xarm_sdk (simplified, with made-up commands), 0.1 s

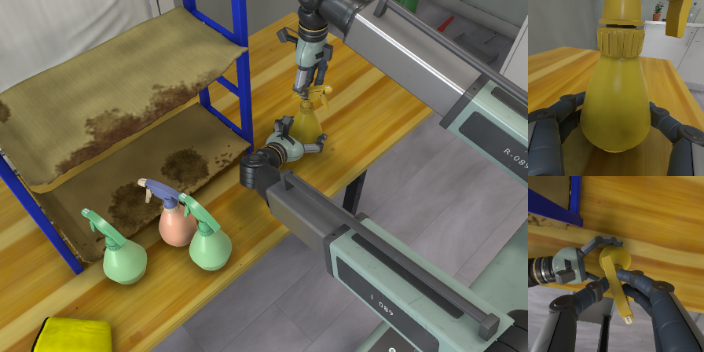R 660 -115 178, 1 0 -100, 25 -97 1, 10, tips 0 -15 145, 12 8 146, -12 14 147. L 660 -117 42, 24 -91 -33, -97 -25 0, 74, tips 0 48 145, 12 -44 146, -12 -43 147. Camera 140 487 874, 46 -41 -79, -68 -73 -2
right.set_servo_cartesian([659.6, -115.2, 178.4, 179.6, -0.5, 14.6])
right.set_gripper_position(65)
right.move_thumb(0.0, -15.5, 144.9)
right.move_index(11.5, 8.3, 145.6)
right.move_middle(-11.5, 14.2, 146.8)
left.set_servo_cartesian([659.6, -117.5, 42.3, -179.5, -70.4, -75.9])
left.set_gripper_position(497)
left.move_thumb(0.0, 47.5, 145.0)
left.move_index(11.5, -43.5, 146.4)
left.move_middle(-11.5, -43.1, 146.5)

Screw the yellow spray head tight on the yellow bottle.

right.set_servo_cartesian([659.3, -115.2, 178.4, 179.6, -0.6, 13.9])
right.set_gripper_position(0)
right.move_thumb(0.0, 7.8, 132.7)
right.move_index(11.5, -7.3, 137.6)
right.move_middle(-11.5, -9.2, 136.7)
left.set_servo_cartesian([659.9, -117.4, 42.6, -180.7, -70.4, -74.1])
left.set_gripper_position(397)
left.move_thumb(0.0, 34.7, 144.5)
left.move_index(11.5, -34.2, 145.5)
left.move_middle(-11.5, -33.7, 145.7)
